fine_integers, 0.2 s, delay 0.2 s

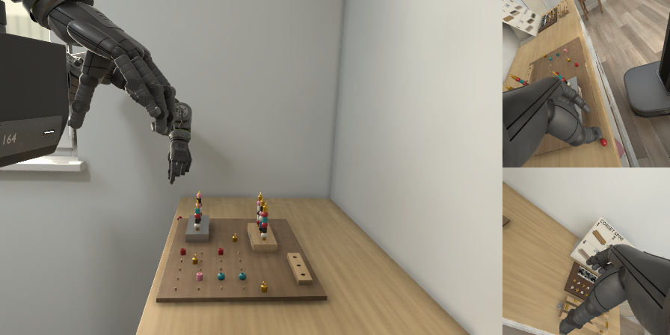R 434 -307 378, 0 0 -100, 100 0 0, 81, tips 13 -10 103, 18 89 104, 3 90 105, -11 90 102, -24 88 86. L 269 431 142, -22 5 -97, -42 90 14, 15, tips 13 -20 105, 13 -59 105, 5 -37 62, -8 -34 55, -18 -33 50. Base. Camera 608 -711 416, -8 98 -20, 100 9 3
43447,-30733,37761,-22193,-22206,17,8060,1255,-1040,10327,1775,8903,10426,331,8964,10527,-1054,8993,10217,-2367,8786,8575,26950,43053,14216,6542,-28602,-1454,1469,1282,-2041,10470,1311,-5866,10546,519,-3673,6231,-812,-3397,5513,-1795,-3265,4995,0,0,0

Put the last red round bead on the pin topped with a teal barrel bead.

43436,-30749,37764,-22196,-22205,22,8060,1252,-1034,10330,1776,8898,10428,330,8961,10529,-1056,8989,10218,-2367,8783,8577,28665,45416,7730,4142,-31116,-44,1461,1309,-2046,10468,1303,-5880,10544,538,-3676,6201,-817,-3403,5460,-1773,-3269,5003,-8,5,2
